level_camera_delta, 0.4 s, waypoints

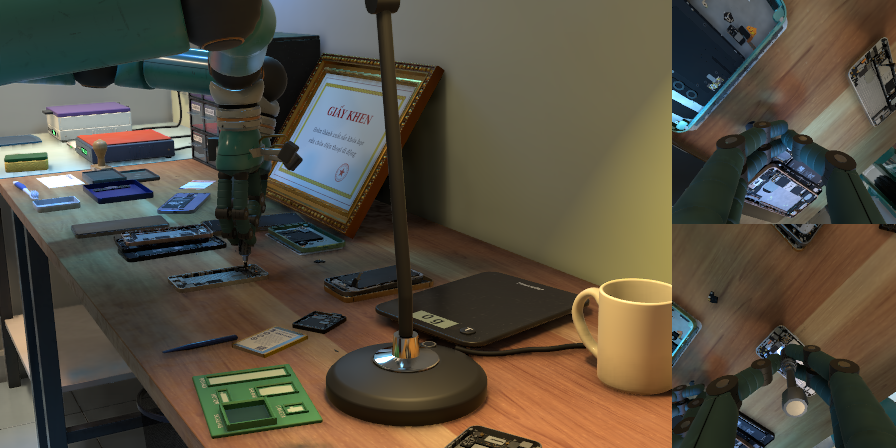R -133 326 1243, 1 100 0, -30 1 -95, 3, tips 0 -10 145, 12 10 146, -12 12 145. L -161 357 1396, -20 95 -23, -34 -29 -90, 0, tips 0 6 145, 12 -4 146, -12 -3 146. Base. Camera 391, -1 25 97, 100 2 0

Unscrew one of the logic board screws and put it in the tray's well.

R500492500500501500497t500515493i500492497m500485494 L500500500t500498499i500502499m500502500 B500500500
